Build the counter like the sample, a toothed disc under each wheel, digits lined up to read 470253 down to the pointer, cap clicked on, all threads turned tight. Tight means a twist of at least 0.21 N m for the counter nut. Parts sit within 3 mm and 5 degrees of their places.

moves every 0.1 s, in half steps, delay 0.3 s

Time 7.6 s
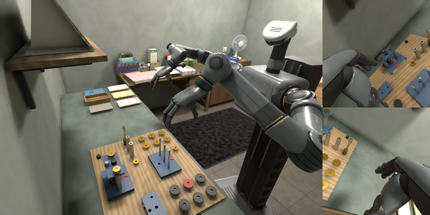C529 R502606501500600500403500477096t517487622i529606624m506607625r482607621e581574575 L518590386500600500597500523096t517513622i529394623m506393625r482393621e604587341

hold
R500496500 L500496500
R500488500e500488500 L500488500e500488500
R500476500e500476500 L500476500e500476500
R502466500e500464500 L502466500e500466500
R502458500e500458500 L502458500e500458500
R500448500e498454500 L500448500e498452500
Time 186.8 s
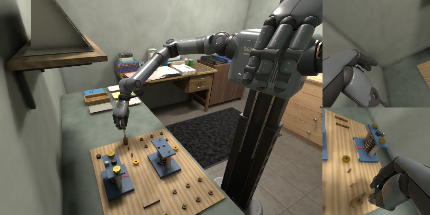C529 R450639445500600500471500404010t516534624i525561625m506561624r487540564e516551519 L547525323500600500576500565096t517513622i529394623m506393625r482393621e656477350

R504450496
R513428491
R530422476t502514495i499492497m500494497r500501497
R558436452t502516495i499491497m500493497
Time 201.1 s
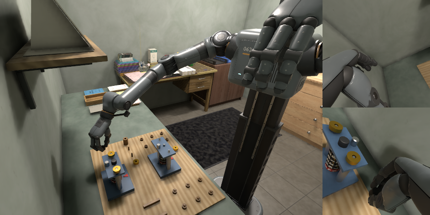C529 R435641407499600501448500414014t516531623i525560625m506562625r487542557e509566486 L547526323500600500576500565096t517513622i529394623m506393625r482393621e656477350

R614474501498454498500e506470551
R614474501500456498500
R614474501500456498500
R614474503500456498500
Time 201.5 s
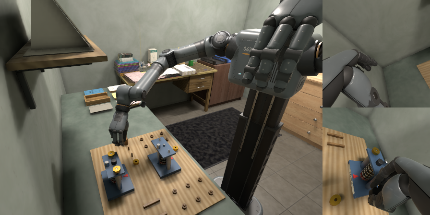C529 R459634408499600500478500402013t516531624i525561625m506562624r486543556e511561502 L547525323500600500576500565096t517513622i529394623m506393625r482393621e656477350

R612474503500456498500
R610480502500456498500
R602488502500458498500
R564508499500474498500
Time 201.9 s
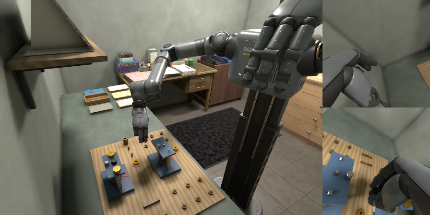C529 R483628408499600500511500401013t516531624i525560625m506562624r486543556e512555511 L547525323500600500576500565096t517513622i529394623m506393625r482393621e656477350

R524526498500490498500
R504522498t501511497i499493498m500495499
R500508500t501509498i500494498m500496499
hold
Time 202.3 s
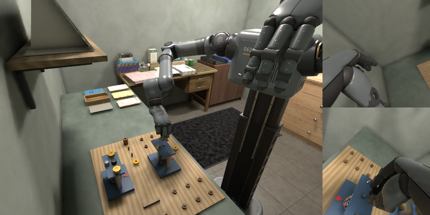C529 R503626408500600500537500407013t516531624i525560625m506562624r486543556e513554513 L547525323500600500576500565096t517513622i529394623m506393625r482393621e656477350

hold
Rt501510497
hold
R500506498
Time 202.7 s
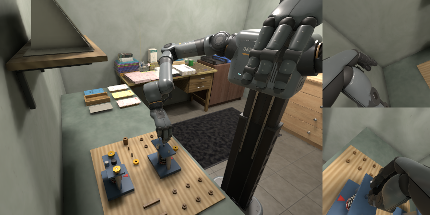C529 R504629408500600500538500408014t516531624i525560625m506562625r486543556e513556512 L546525323500600500576500565096t517513622i529394623m506393625r482393621e656477350

R500518498
R500524498
R500518498
R502512498
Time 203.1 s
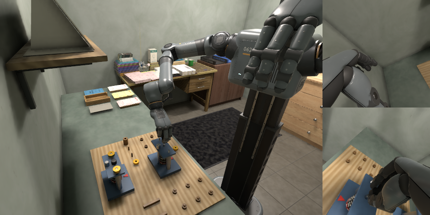C529 R504629408500600500538500408014t516531624i525560625m506562625r486543556e513556512 L547525323500600500576500565096t517513622i529394623m506393625r482393621e656477350

R502510500
R500510502
R500512500
R500510500
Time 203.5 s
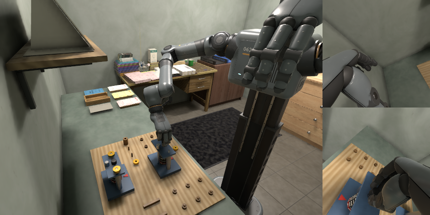C529 R504634408501600500538500407014t516531624i525560625m506562625r486543556e513558511 L547525323500600500576500565096t517513622i529394623m506393625r482393621e656477350

hold
hold
hold
Rt500505499i500497499m500498499
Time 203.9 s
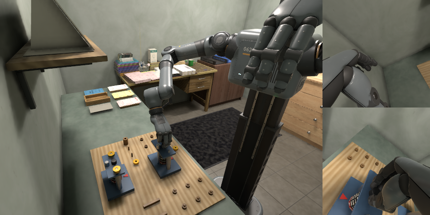C529 R504636408500600500538500408013t516531624i525560625m506562625r486543556e513560511 L547525323500600500576500565096t517513622i529394623m506393625r482393621e656477350

R500498500t500501500i500499500m500499500
Rt500499500i500501500m500501500
Rt500498500i500502500m500502500
Rt500498500i500502500m500503500
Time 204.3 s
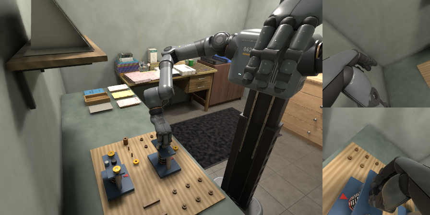C529 R504636408500600500538500408014t516531624i525560625m506562625r486543556e513560511 L547525323500600500576500565096t517513622i529394623m506393625r482393621e656477350

Rt500497500i500503500m500503500
Rt500495500i501508500m500506500r500499504
Rt501497500i501506500m500504500r500499505
Rr500499505
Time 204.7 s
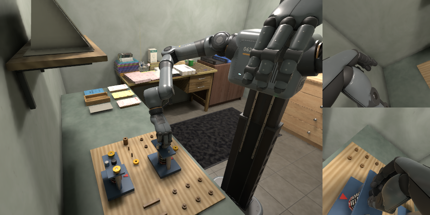C529 R504636408500600500538500408018t516528624i525563625m506564625r486543556e513560511 L547525323500600500576500565096t517513622i529394623m506393625r482393621e656477350

Rr500499506
Rr500499505
Rr500499505
hold
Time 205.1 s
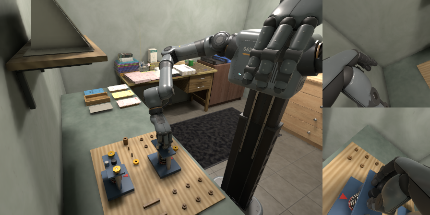C529 R504636408500600500538500408028t517525624i526569625m506569625r487542560e513560511 L547525323500600500576500565096t517513622i529394623m506393625r482393621e656477350

hold
R500496500
R500488500
R500480500
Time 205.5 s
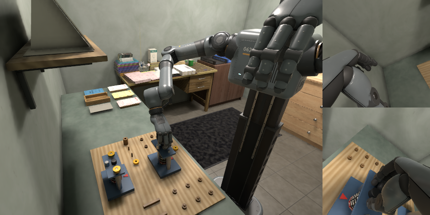C529 R504636408500600500538500408028t517525624i526569625m506569625r487540566e513560511 L547525323500600500576500565096t517513622i529394623m506393625r482393621e656477350

R500474500e496480504
R502476494
R505484484
R508494477
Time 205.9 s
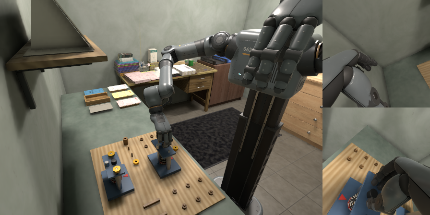C529 R504634408500600500538500407028t517525624i526569625m506569625r487540567e513559511 L547525323500600500576500565096t517513622i529394623m506393625r482393621e656477350

R506498472
R506504476
R503510486
R500512496
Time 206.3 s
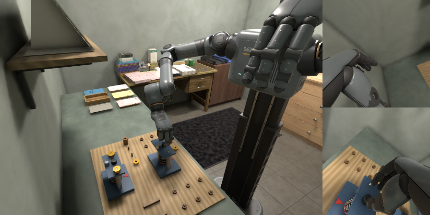C529 R505630405500600500538500408028t517525624i526569625m506569625r487540567e512557509 L547525323500600500576500565096t517513622i529394623m506393625r482393621e656477350

R502514500
R502514502
R500514500
R500518500
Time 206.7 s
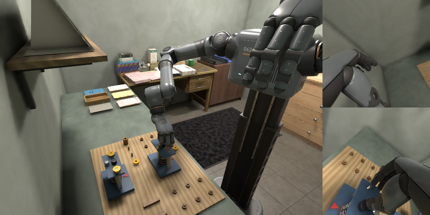C529 R505632401500600500538500407028t517525624i526569625m506569625r487540567e512560506 L547525323500600500576500565096t517513622i529394623m506393625r482393621e656477350

R500524502
R498526502
Rt499500500
hold
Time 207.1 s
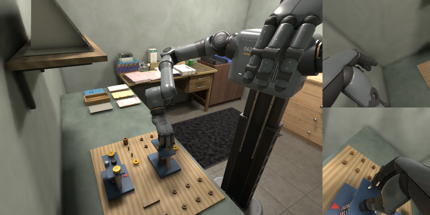C529 R506633401500600500538500407028t517525624i526569625m506569625r487540567e512561506 L547525324500600500576500565096t517513622i529394623m506393625r482393621e656477350

Ri500500499
hold
R498514502t498494501i501505500m500506500
R498496502t498492500i501507500
R505480516498498498500t499490500
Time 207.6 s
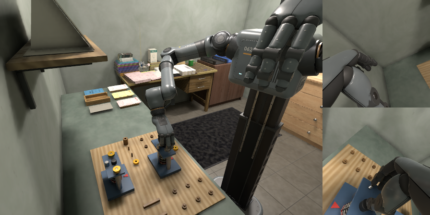C529 R506633401499600501538501407028t518524623i526569625m506569625r487540567e512561505 L547525324500600500576500565096t517513622i529394623m506393625r482393621e656477350

R519472544498496500500t500494500m500503500
R535488571498494500500t501499500m500501500
R545512590498492500500t501502500
R547534596500492500500
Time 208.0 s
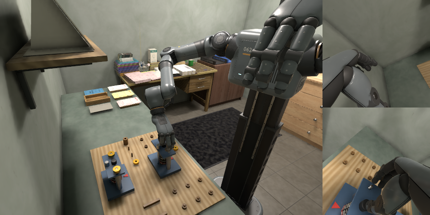C529 R506631402500600501539501408040t516518623i526575625m506574625r487540567e512559507 L546526323500600500576500565096t517513622i529394623m506393625r482393621e657477350

R541544589500492500500
R534554575500492498500
R526564556e514496521
R517572537502498500500e508520505
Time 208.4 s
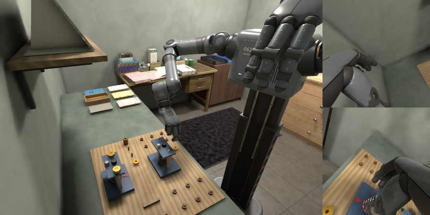C529 R515633420500600500543500410042t517517623i526576624m506575625r487540567e517551521 L547525324500600500576500565096t517513622i529394623m506393625r482393621e656477350

R509576519502498500500e504542494
R504568504e503546490
R500552500
R500532500
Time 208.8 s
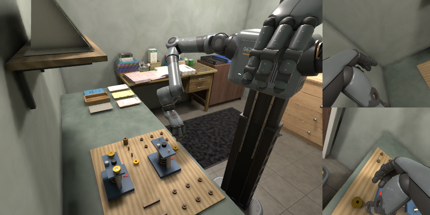C529 R520646433500600500547500411041t517518623i526576624m506575625r487540567e521550527 L547525323500600500576500565096t517513622i529394623m506393625r482393621e656477350

R500514498
hold
hold
hold
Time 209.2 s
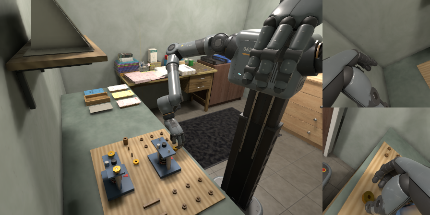C529 R521658434500600500547500412041t517518623i526576624m506575625r487540567e521558524 L547525323500600500576500565096t517513622i529394623m506393625r482393621e656477350

R496514500t500505500i500496500m500494500
R494530500
R498532500i500496500m500494500
R500526500t500504500i500496500m500494500
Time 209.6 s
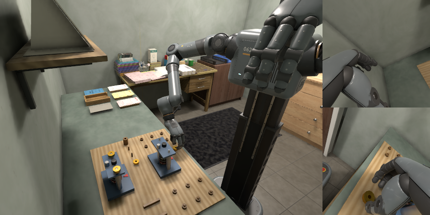C529 R521659434500600500547500412041t517518623i526576624m506575625r487540567e521558524 L547525323500600500576500565096t517513622i529394623m506393625r482393621e656477350

Ri500496500m500494500
R500504500t500503500i500496500m500494500
Rt500504500i500496500m500494499
Rt500499500i500496500m500499499
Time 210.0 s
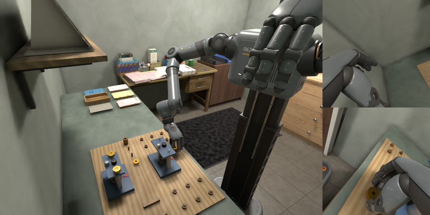C529 R520665434500600500547500412031t517523623i526571624m506568625r487540567e522563522 L547525323500600500576500565096t517513622i529394623m506393625r482393621e656477350

Ri500496500
Ri500496500
Rt500501500i500501500
Rt501509498i500498499m500497499r500500499
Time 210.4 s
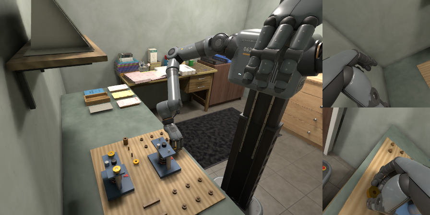C529 R520665434500600500547500412024t517524624i525566624m506564625r487540567e522563522 L547525323500600500576500565096t517513622i529394623m506393625r482393621e656477350

Rt501516496i500495498m500494498r500500497
Rt502520495i499491498m500491497
R502496500t501517496r500500497
R502480500i499490497r500500497
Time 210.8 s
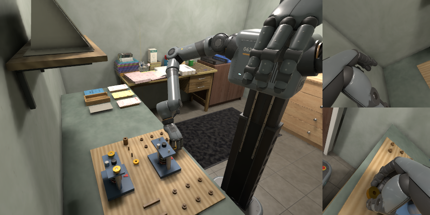C529 R520665434500600500547500412024t517524624i525565625m506564624r487540567e522563522 L547525323500600500576500565096t517513622i529394623m506393625r482393621e656477350

R500462500r500500497
R498438500498494500500r500500497
R494420498500482500500r500500497
R483420489502456502500
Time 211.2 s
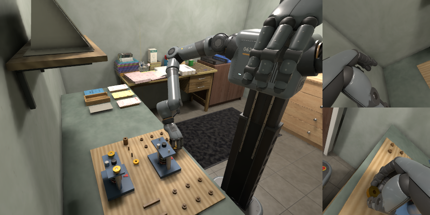C529 R520663434500600500547500412021t517527623i525565625m506563624r487540563e522562523 L547525323500600500576500565096t517513622i529394623m506393625r482393621e656477350

R471428480500428502500r500501497
R468440475500414500500
R466450473502410498500
R466458473502410498500r500501499
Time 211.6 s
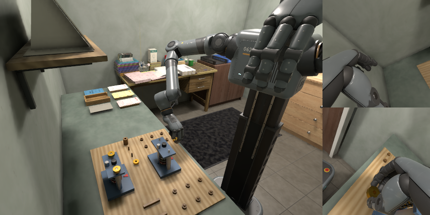C529 R519648433499600500561501421020t517526623i525564624m506562624r487540559e519554523 L547525324500600500576500565096t517513622i529394623m506393625r482393621e656477350

R468462473502410500500e467516407
R470466476502408500500e471508406
R468466475502408500500e477506406
R468468473502410500500e483502410
